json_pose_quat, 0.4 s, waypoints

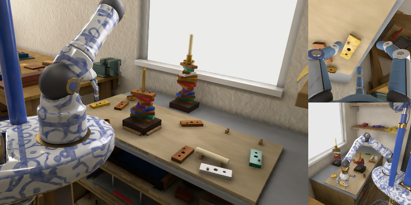R 271 451 75, 15 4 -99, -26 97 0, 92, tips 0 -54 146, 47 27 147, -47 27 147. Base. Camera -49 -721 499, 48 80 -36, 87 -49 5
{"arm": {"position": [0.271, 0.451, 0.075], "rotation": [0.079, -0.130, 0.988, 0.010], "gripper": 0.092, "thumb": [0.000, -0.054, 0.146], "index": [0.047, 0.027, 0.147], "middle": [-0.047, 0.027, 0.147]}, "base": [0.000, 0.000, 0.000]}

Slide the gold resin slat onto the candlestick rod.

{"arm": {"position": [0.271, 0.450, 0.075], "rotation": [0.079, -0.129, 0.988, 0.010], "gripper": 0.081, "thumb": [0.000, -0.056, 0.146], "index": [0.037, 0.022, 0.150], "middle": [-0.038, 0.022, 0.150]}}
